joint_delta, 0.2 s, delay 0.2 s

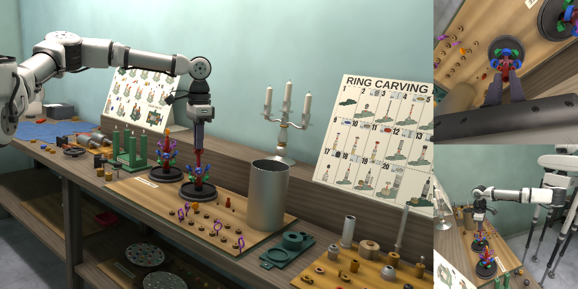R joints -38 108 97 88 68 82 -11, 795 -71 170, -1 -7 -100, 59 81 -6, 14. Torso joints 679. Camera -34 -705 461, 80 54 -27, 58 -81 7

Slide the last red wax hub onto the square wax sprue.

R512498515504514493480498
